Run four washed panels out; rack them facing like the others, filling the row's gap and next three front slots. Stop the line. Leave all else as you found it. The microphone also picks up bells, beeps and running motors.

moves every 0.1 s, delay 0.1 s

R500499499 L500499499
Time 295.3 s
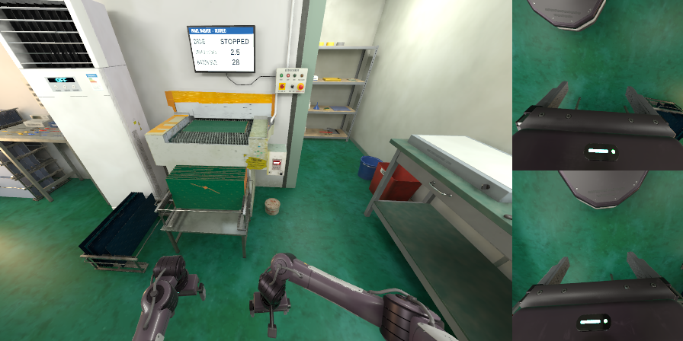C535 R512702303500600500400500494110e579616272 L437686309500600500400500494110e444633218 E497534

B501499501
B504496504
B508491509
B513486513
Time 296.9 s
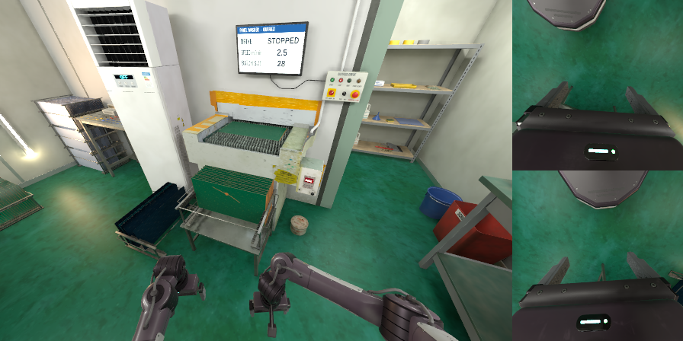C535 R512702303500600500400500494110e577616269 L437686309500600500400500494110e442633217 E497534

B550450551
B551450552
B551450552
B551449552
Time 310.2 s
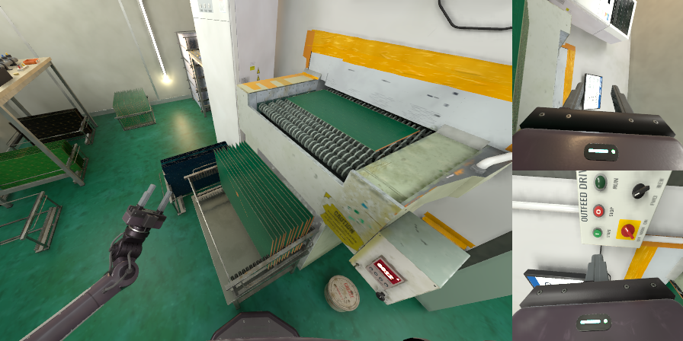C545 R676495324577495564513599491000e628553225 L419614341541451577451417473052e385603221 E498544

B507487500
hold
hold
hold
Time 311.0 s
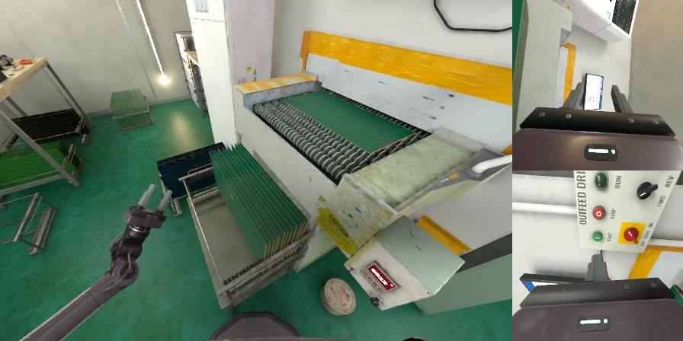C545 R676495325577495564513599491000e631553226 L419615342541451577451417473052e388603222 E498544

hold
hold
hold
R513497502 L512499508499500502500
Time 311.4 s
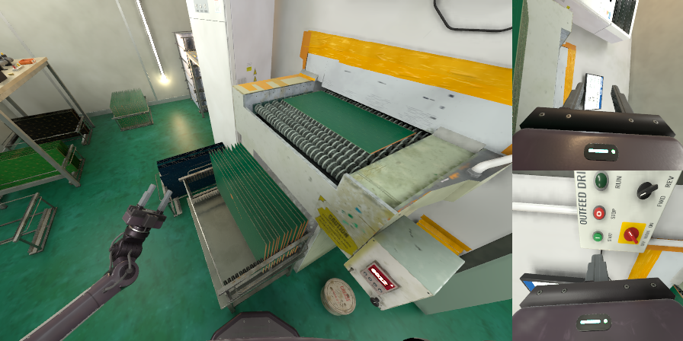C545 R676494325577495564513599491000e631553226 L419615342541451577450417473052e388603222 E498544

R526495505 L526499518498500505500
R531496508 L535498525497500506500
R529497510 L539498528496500507500
R523497510 L541499529496500508500
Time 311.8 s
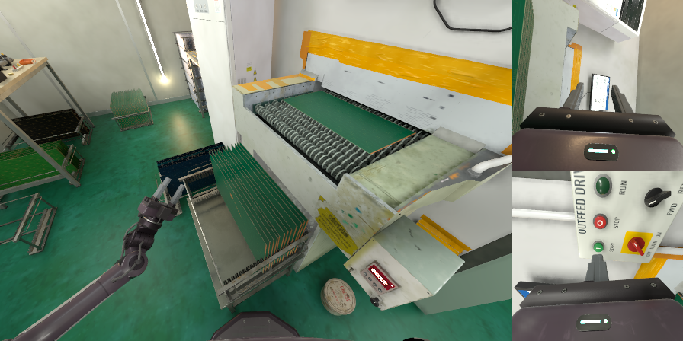C545 R687493328577496564513599491000e631552228 L431614350544456579456413476052e388604228 E498544

R516497509 L541499528496500508500
R507497505 L540499528495500507500
L540498528495500507500
L540498528496500508500
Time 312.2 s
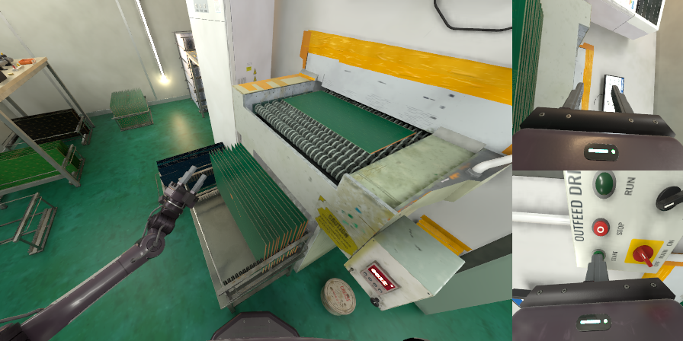C545 R694493331577495564513599491000e631551232 L449614363548467581467408482052e391606238 E498544

L540499529496500508500
L541499529496500507500
L540499529495500507500
L540499528495500508500
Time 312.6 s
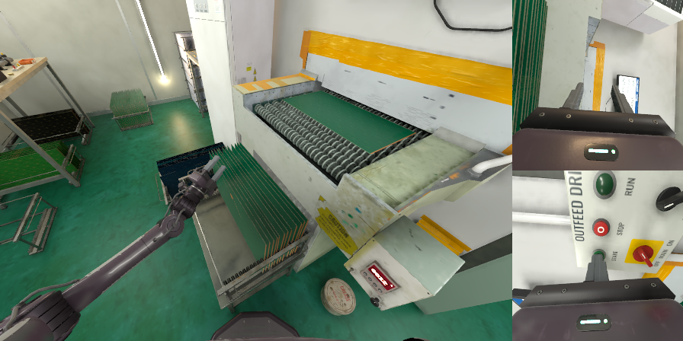C545 R694493331577495564513599491000e631551232 L467614376551477583477403487052e398608251 E498544

L540498528496500508500
L539499528496500507500
L538499527496500507500
L532498523496499506500
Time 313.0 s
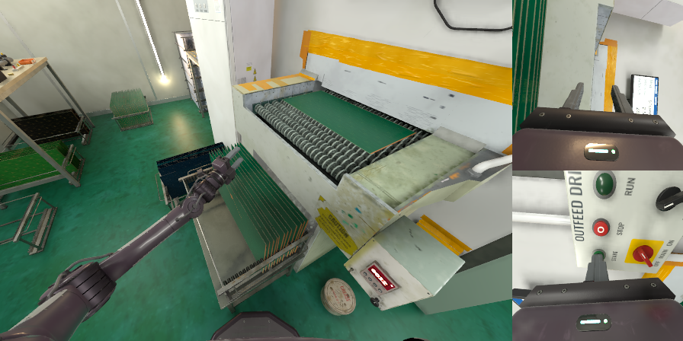C545 R693493331577495564513599491000e631551232 L485614389554488584488401493052e408608264 E498544

L524498517497499505500
L512499508
L503499502
L499500499
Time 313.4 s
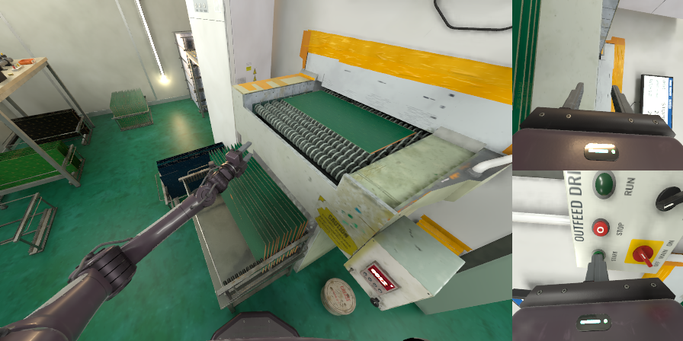C545 R693493331577495564513599491000e631551232 L494613396554494584494400496052e416607273 E498544

hold
hold
hold
R500499500
R501498501
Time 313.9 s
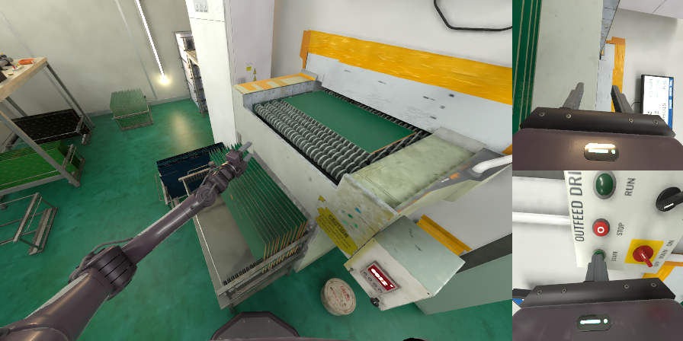C545 R693493331577495564513599491000e631551232 L494613396553494584494400496052e417607273 E498544

R502498502
R503498502
R503499502
R503499502
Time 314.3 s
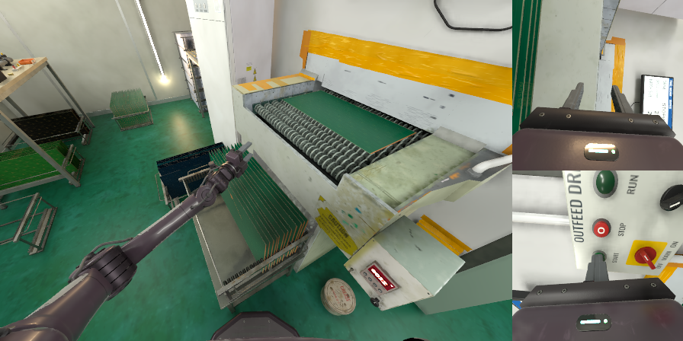C545 R695492332577495564513599491000e631550233 L494613396553494584494400496052e417607273 E498544

R503498503
R503498503
R504498504
R499499500
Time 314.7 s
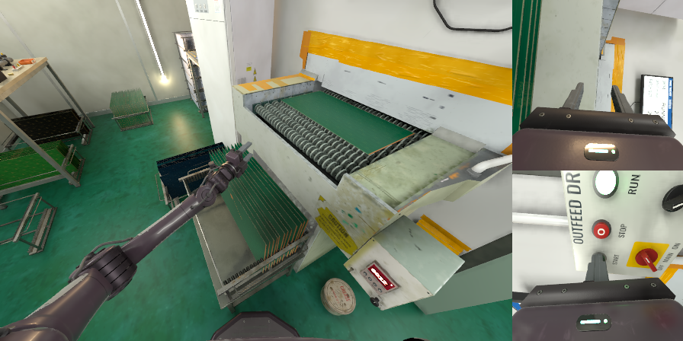C545 R697492334577496563513599491000e631550235 L494613396553494584494400496052e417607273 E498544

hold
R499499500
hold
hold
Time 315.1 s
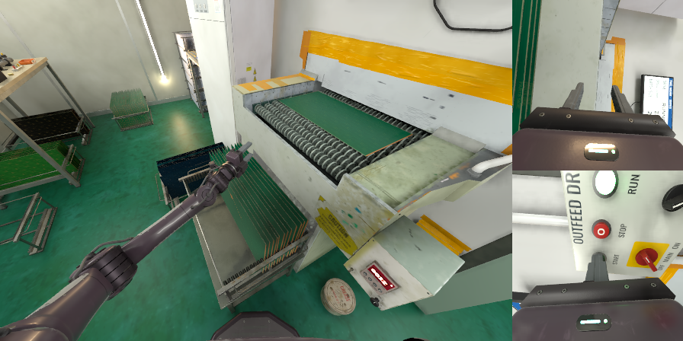C545 R696492333577495563513599491000e631550234 L494613396553494584494400496052e417607273 E498544

hold
R494499496
R490499491
R496499479
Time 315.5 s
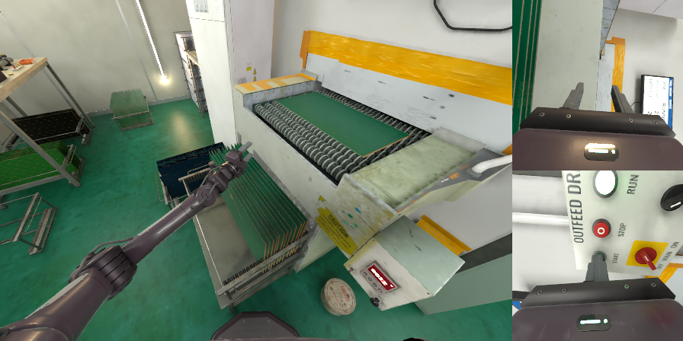C545 R695493332577495564513599491000e631550233 L494613396553494584494400496052e417607273 E498544

R505498467
R513498466
R517499473
R511499486
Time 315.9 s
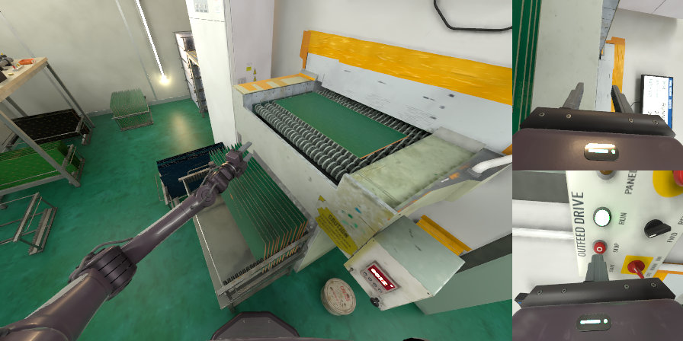C545 R698493320577495564513599491000e631552226 L494613396553494584494400496052e417607273 E498544

hold
R498498499
hold
hold
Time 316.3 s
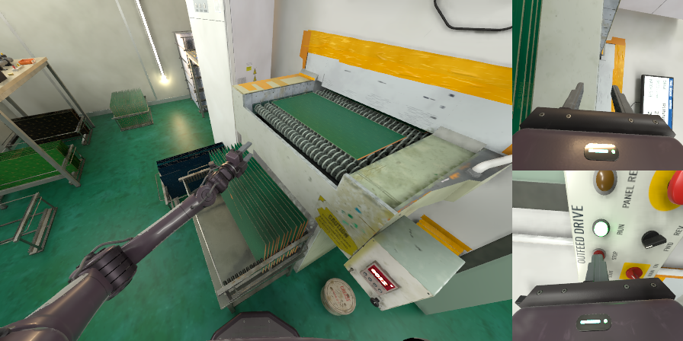C545 R700493318577495564513599491000e631553224 L494614396553494584494400496052e417607273 E498544

hold
R499499498
R499499497
hold
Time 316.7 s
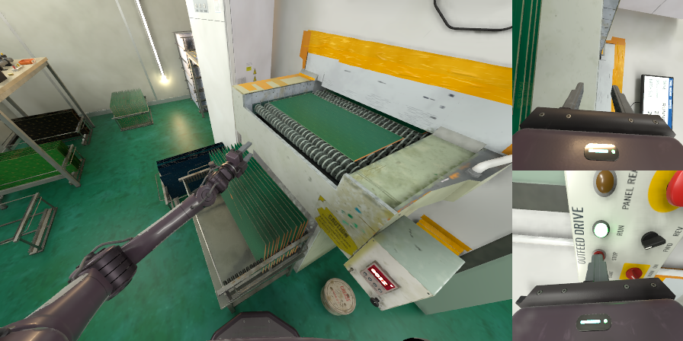C545 R700493318577495564513599491000e630553224 L494613396553494584494400496052e417607273 E498544

hold
hold
hold
hold
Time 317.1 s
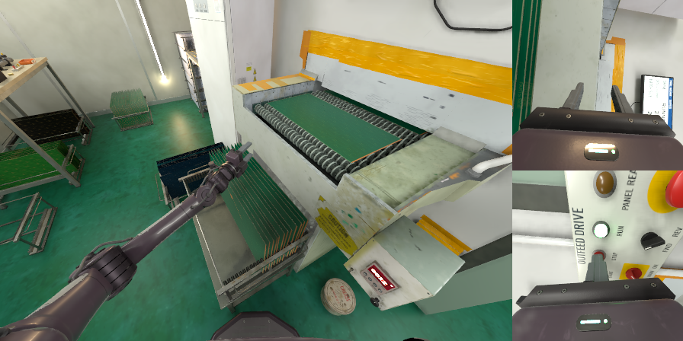C545 R700493318577495564513599491000e631553224 L494613396553494584494400496052e417607273 E498544

hold
hold
hold
hold
